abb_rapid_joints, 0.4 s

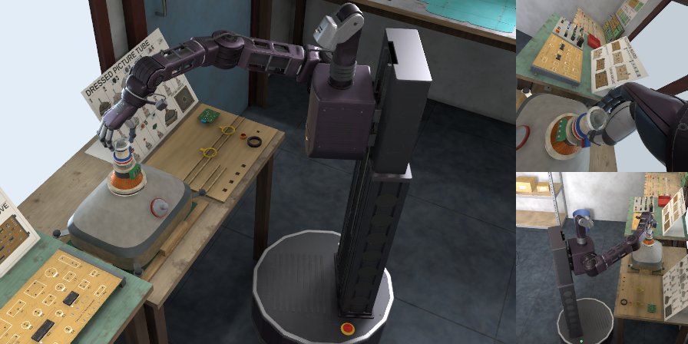R joints 106 -5 -90 49 90 -62 20, 612 157 1031, 3 2 -100, 80 60 4, 42, tips 12 12 104, 18 66 105, 4 67 105, -10 72 102, -23 62 91. Torso joints 562. Base. Camera 255 1304 2067, 0 -72 -70, -100 -3 3
MoveAbsJ [106.0,-4.9,-90.0,48.7,90.1,-62.2,20.2], vmax, fine, tool0;
g_MoveTo 41.5;
Set_thumb [12.0,12.1,104.3];
Set_index [18.1,65.9,105.5];
Set_middle [3.6,66.6,105.4];
Set_ring [-10.4,72.5,102.5];
Set_little [-23.2,62.4,91.3];
Set_torso [561.7];
Set_base [0.0,0.0,0.0];

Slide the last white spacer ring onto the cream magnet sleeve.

MoveAbsJ [103.8,-3.4,-92.4,52.6,88.5,-59.2,23.0], vmax, fine, tool0;
g_MoveTo 26.4;
Set_thumb [12.4,16.3,104.1];
Set_index [17.6,63.8,105.2];
Set_middle [3.7,64.7,104.8];
Set_ring [-10.4,72.3,102.4];
Set_little [-23.2,62.6,91.3];
Set_base [0.1,0.1,0.0];
